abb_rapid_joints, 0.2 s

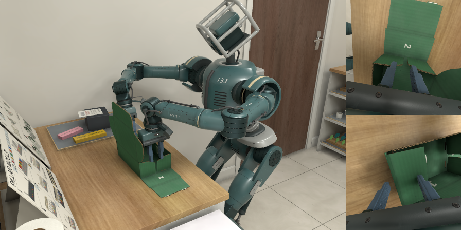R joints 92 39 -90 96 -77 74 -124, 483 -93 80, 0 35 -94, 0 94 35, 62. L joints 94 31 -90 92 96 -93 -31, 476 117 75, -5 0 -100, 100 -3 -5, 31. Torso joints 261. Base. Camera 979 1085 709, -47 -79 -39, -85 52 -1
T_ROB_R: MoveAbsJ [92.2,38.7,-89.6,95.8,-76.7,74.4,-124.4], vmax, fine, tool0;
T_ROB_R: g_MoveTo 62.0;
T_ROB_L: MoveAbsJ [93.7,30.7,-90.3,91.7,95.9,-93.0,-30.7], vmax, fine, tool0;
T_ROB_L: g_MoveTo 31.5;
Set_torso [260.7];
Set_base [0.0,0.0,0.0];

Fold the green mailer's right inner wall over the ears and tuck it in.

T_ROB_R: MoveAbsJ [93.2,34.8,-91.7,94.2,-78.9,76.5,-121.7], vmax, fine, tool0;
T_ROB_R: g_MoveTo 55.0;
T_ROB_L: MoveAbsJ [92.8,30.6,-90.8,91.3,95.5,-92.4,-31.0], vmax, fine, tool0;
T_ROB_L: g_MoveTo 32.7;
Set_torso [259.9];
Set_base [-0.1,-0.1,0.0];
